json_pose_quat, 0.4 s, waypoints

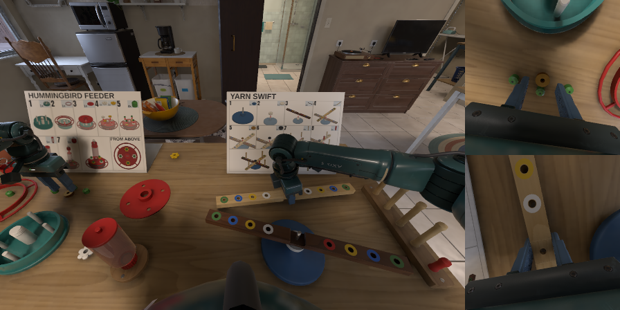R 478 -168 880, 5 -27 -96, -99 -17 0, 32. L 469 580 897, 0 -1 -100, 0 100 -1, 48. Base. Camera 115 4 1352, 77 3 -64, 4 -100 0
{"right": {"position": [0.478, -0.168, 0.880], "rotation": [0.089, 0.756, -0.639, 0.107], "gripper": 0.032}, "left": {"position": [0.469, 0.580, 0.897], "rotation": [0.000, 0.001, 1.000, -0.006], "gripper": 0.048}, "base": [0.000, 0.000, 0.000]}

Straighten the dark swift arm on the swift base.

{"right": {"position": [0.478, -0.168, 0.877], "gripper": 0.052}, "left": {"position": [0.469, 0.581, 0.898]}}
